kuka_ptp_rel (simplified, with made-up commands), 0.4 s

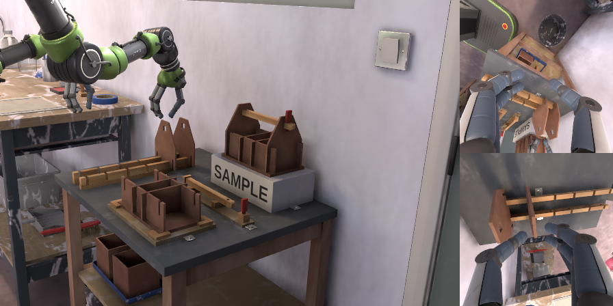R joints -26 25 77 -10 -71 -152, 598 34 189, -15 8 -99, -99 -2 15, 28, tips 0 -23 145, 12 22 147, -12 22 147. L joints 11 -18 124 -4 -65 -159, 418 271 183, 9 -15 -98, 88 48 0, 40, tips 0 29 145, 12 -28 147, -12 -28 147. Torso joints 791. Base. Camera -183 -1322 553, 58 75 -30, 80 -60 3

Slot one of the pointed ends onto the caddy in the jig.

R: PTP_REL {A1 0.06, A2 -0.13, A3 -2.06, A4 0.04, A5 2.19, A6 0.24}
R: GRIP(19.7)
R: SET_thumb({thumb_x 0.0, thumb_y 4.8, thumb_z 0.1})
R: SET_index({index_x 0.0, index_y -6.3, index_z 0.1})
R: SET_middle({middle_x 0.0, middle_y -4.4, middle_z 0.1})
L: GRIP(39.7)
